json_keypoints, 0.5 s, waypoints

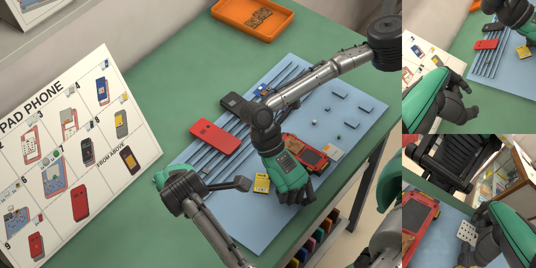R 324 117 7, 0 0 -100, -99 12 0, 26, tips 16 18 107, 16 75 108, 6 44 74, -10 41 66, -21 39 59. L 427 343 139, 0 0 -100, -76 65 0, 15, tips 15 -26 124, 15 -68 125, 6 -44 75, -10 -40 66, -21 -39 60. Base. Camera -29 835 1180, 41 -48 -78, -77 -64 -1
{"right": {"points": [324.2, 117.8, 127.3, 347.1, 114.7, 7.3, 301.3, 120.2, 7.3], "thumb": [16.2, 18.5, 107.0], "index": [16.1, 75.4, 107.9], "middle": [6.3, 43.7, 73.8], "ring": [-9.9, 40.6, 65.7], "little": [-21.0, 39.2, 59.2]}, "left": {"points": [427.5, 343.6, 259.0, 414.0, 354.5, 139.0, 440.9, 331.8, 139.0], "thumb": [14.8, -25.8, 124.2], "index": [14.9, -68.2, 125.4], "middle": [6.3, -43.8, 74.6], "ring": [-9.9, -40.2, 66.4], "little": [-20.9, -38.8, 60.0]}, "base": [0.0, 0.0, 0.000]}

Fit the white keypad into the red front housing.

{"right": {"points": [324.9, 117.6, 126.7, 343.1, 114.7, 6.7, 305.7, 119.4, 6.8], "thumb": [17.2, 23.5, 106.9], "index": [17.5, 67.8, 108.0], "middle": [6.3, 43.3, 73.4], "ring": [-10.0, 40.7, 65.3], "little": [-21.6, 39.2, 58.7]}, "left": {"points": [427.6, 343.2, 259.0, 414.1, 354.1, 139.0, 440.9, 331.4, 139.1], "thumb": [15.0, -26.0, 124.2], "index": [14.6, -67.7, 125.3], "middle": [6.6, -43.9, 73.6], "ring": [-9.8, -40.3, 65.8], "little": [-21.0, -39.2, 59.6]}, "base": [0.3, 0.0, 0.000]}
